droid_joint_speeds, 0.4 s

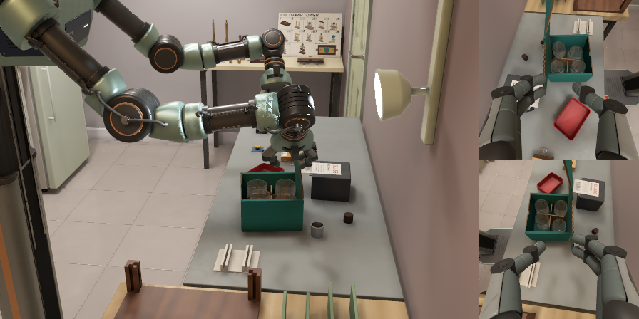R joints 39 9 59 48 -98 -2, 619 -166 1032, 3 65 -76, 100 4 7, 40, tips 0 -30 145, 12 28 146, -12 28 147. L joints 39 7 60 47 -97 -2, 620 147 1031, 3 -65 -76, -100 4 -8, 41, tips 0 30 146, 12 -28 146, -12 -28 146. Torso joints 870. Base. Camera 495 -1281 1521, 1 92 -40, 100 -1 -1

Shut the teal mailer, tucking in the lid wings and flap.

[0.14, 0.02, -0.28, -0.04, -0.05, 0.13, 0.68, 0.000, 0.000, 0.000, 0.000, 0.000, 0.000, 0.000, 0.000, 0.000, 0.12, 0.04, -0.26, -0.01, -0.04, 0.13, 0.68, 0.000, 0.000, 0.000, 0.000, 0.000, 0.000, 0.000, 0.000, 0.000, 0.000, 0.000, 0.000, 0.000]
